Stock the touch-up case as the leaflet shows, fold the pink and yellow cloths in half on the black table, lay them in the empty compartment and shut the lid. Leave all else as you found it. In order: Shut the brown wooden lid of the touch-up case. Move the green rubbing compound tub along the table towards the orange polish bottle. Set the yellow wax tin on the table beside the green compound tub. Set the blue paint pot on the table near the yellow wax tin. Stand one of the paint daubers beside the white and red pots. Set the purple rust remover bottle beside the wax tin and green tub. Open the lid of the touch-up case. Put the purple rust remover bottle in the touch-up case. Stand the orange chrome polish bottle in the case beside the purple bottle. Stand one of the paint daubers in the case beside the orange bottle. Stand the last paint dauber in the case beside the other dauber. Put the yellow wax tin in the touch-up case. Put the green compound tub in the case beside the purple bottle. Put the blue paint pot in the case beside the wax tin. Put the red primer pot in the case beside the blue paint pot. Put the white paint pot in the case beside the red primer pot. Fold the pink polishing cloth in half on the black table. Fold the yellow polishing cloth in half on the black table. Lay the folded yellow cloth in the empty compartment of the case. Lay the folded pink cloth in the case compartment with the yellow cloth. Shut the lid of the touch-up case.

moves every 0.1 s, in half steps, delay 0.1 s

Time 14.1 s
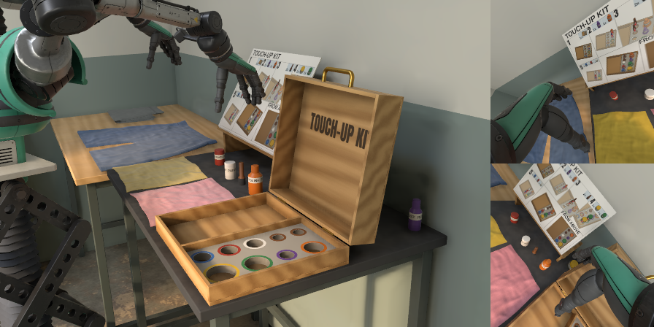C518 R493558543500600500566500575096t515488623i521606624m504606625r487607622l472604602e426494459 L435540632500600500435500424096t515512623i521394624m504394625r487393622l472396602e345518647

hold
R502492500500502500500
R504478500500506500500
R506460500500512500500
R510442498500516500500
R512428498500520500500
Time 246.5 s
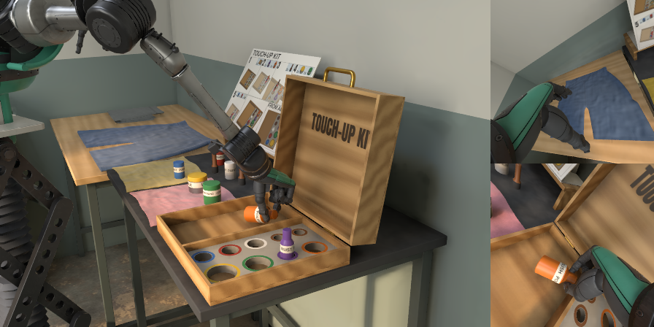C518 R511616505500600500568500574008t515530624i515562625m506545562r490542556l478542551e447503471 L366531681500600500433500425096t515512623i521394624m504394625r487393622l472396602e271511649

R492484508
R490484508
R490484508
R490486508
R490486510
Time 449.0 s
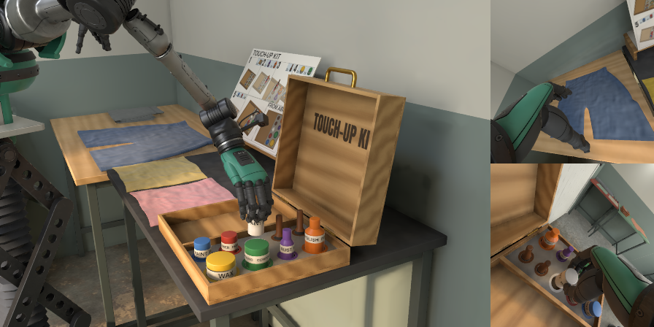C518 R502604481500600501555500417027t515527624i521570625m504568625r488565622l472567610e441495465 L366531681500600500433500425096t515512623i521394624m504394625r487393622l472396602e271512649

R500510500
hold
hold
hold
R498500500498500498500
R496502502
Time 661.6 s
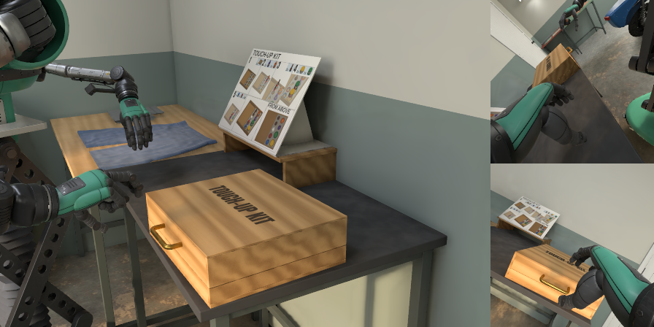C518 R439587452540574553566436539072t515503624i524591625m506591625r490540566l479539559e344535458 L415594589506599487457514589073t515498625i521410625m504410625r487409621l472407608e327539644

hold
hold
hold
hold
hold
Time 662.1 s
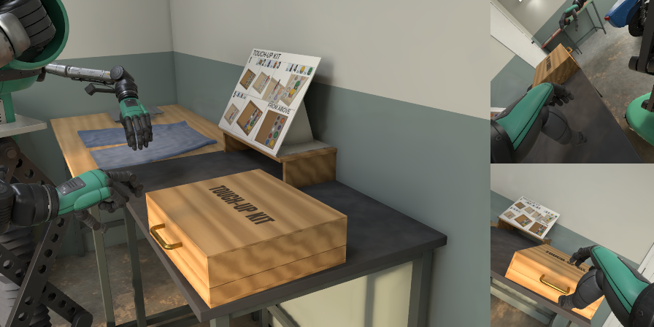C518 R439587452540574553566436539072t515503624i524591625m506591625r490540566l479539559e344535458 L415594589506599487457514589073t515498625i521410625m504410625r487409621l472407608e327539644

done
